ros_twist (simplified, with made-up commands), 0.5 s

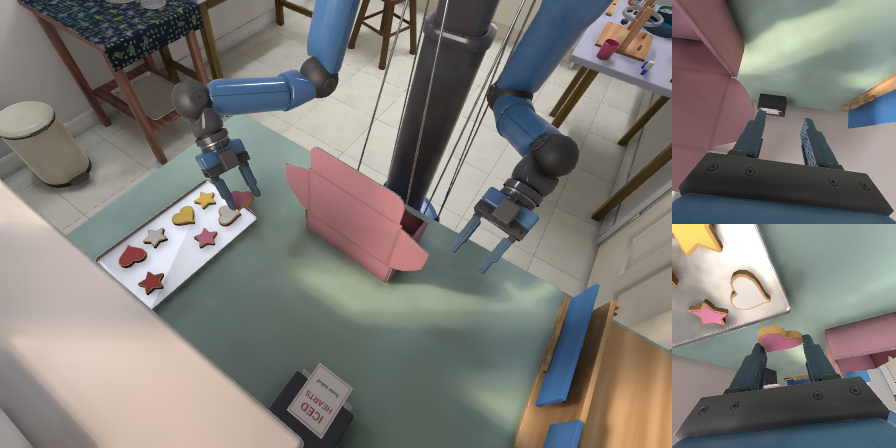R 496 -249 85, 21 55 -81, -94 34 -1, 51. L 441 233 166, 77 -21 -60, 26 96 0, 50. Base. Camera 847 145 722, -51 -23 -83, -48 88 5

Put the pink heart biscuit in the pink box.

right_twist: {linear: {x: -0.196, y: 0.120, z: 0.045}, angular: {x: 0.00, y: 0.00, z: 0.08}}
right_gripper: {position: 0.049}
left_twist: {linear: {x: 0.000, y: 0.000, z: 0.000}, angular: {x: 0.00, y: 0.00, z: 0.00}}
left_gripper: {position: 0.050}
cmd_vel: {linear: {x: 0.000, y: 0.000}, angular: {z: 0.000}}
